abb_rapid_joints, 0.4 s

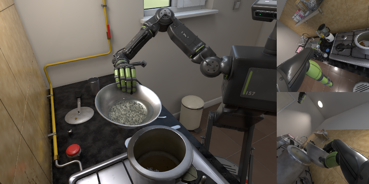R joints 24 132 -63 101 55 68 48, 357 -495 346, 73 37 -57, 45 37 81, 0, tips 17 40 123, 22 56 124, 5 53 124, -12 56 121, -28 64 110. L joints 155 8 -92 68 115 -102 62, 361 -16 568, 0 0 -100, -100 0 0, 96, tips 15 12 123, 21 -106 124, 4 -106 125, -13 -107 122, -28 -104 102. Torso joints 435. Camera 832 -281 678, -78 -31 -55, -34 94 -4
T_ROB_R: MoveAbsJ [24.5,132.3,-63.3,101.0,54.5,68.3,48.4], vmax, fine, tool0;
T_ROB_R: g_MoveTo 0.1;
T_ROB_R: Set_thumb [16.5,39.6,123.2];
T_ROB_R: Set_index [22.3,55.9,124.4];
T_ROB_R: Set_middle [4.6,53.4,123.5];
T_ROB_R: Set_ring [-12.1,55.6,121.0];
T_ROB_R: Set_little [-27.6,64.2,110.0];
T_ROB_L: MoveAbsJ [154.8,8.4,-92.4,68.2,115.2,-101.6,61.9], vmax, fine, tool0;
T_ROB_L: g_MoveTo 96.0;
T_ROB_L: Set_thumb [15.0,12.0,123.1];
T_ROB_L: Set_index [21.1,-105.6,124.2];
T_ROB_L: Set_middle [4.0,-106.2,125.3];
T_ROB_L: Set_ring [-12.5,-106.9,121.5];
T_ROB_L: Set_little [-28.1,-104.4,102.2];
Set_torso [434.5];

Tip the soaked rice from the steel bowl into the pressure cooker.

T_ROB_R: MoveAbsJ [24.9,132.1,-63.5,101.0,54.8,68.5,48.0], vmax, fine, tool0;
T_ROB_R: g_MoveTo 0.0;
T_ROB_R: Set_thumb [13.3,67.8,109.0];
T_ROB_R: Set_index [19.9,39.3,117.1];
T_ROB_R: Set_middle [4.6,52.3,123.0];
T_ROB_R: Set_ring [-11.9,54.1,119.8];
T_ROB_R: Set_little [-28.6,60.3,109.0];
T_ROB_L: MoveAbsJ [154.8,8.4,-92.4,68.3,115.2,-101.5,61.9], vmax, fine, tool0;
